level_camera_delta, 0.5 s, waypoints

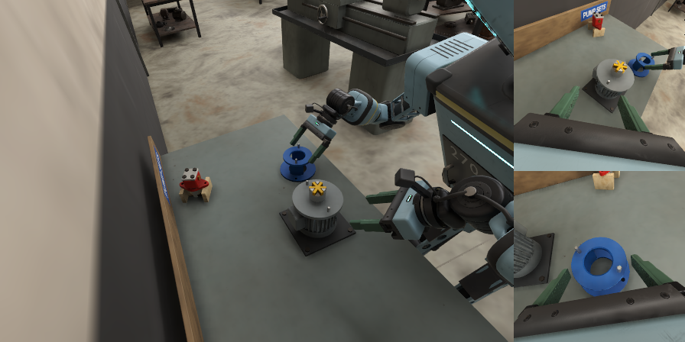R 92 633 751, -64 69 -32, -44 0 90, 110. L 178 486 357, -60 64 48, 63 0 78, 70. Base. Camera 715, -8 69 72, 99 11 0

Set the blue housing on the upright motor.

R478518488 L500500500
